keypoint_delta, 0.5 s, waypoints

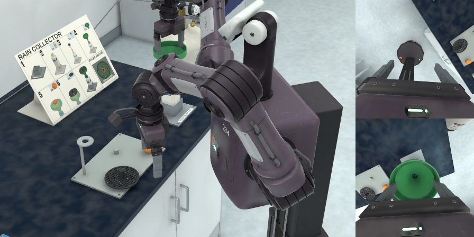R -37 1037 1946, 0 100 0, 73 0 68, 99. L -74 939 1179, 0 100 0, -29 0 96, 110. Base. Camera 1319, 0 57 82, 100 1 0

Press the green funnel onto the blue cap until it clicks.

R501511499497500497504500503 L501500499499500500499500500 B500500500
